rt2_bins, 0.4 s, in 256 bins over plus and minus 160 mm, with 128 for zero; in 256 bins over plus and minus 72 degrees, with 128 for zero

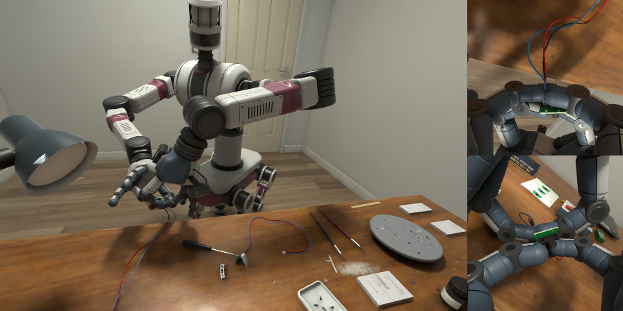R 766 275 86, 48 86 -16, 73 -30 61, 0, tips 0 -7 123, 23 86 141, 0 11 131, -23 86 141. L 762 285 77, 30 -30 -91, 89 -24 38, 0, tips 0 7 129, 23 -77 145, 0 -5 130, -23 -78 145. Camera 1025 623 403, -78 -46 -42, -53 85 6

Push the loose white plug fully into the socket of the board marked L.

0 128 128 128 128 128 128 255 128 128 128 128 128 128 128 129 129 128 128 128 129 121 128 128 128 128 255 128 128 128 128 128 128 128 128 128 128 128 128
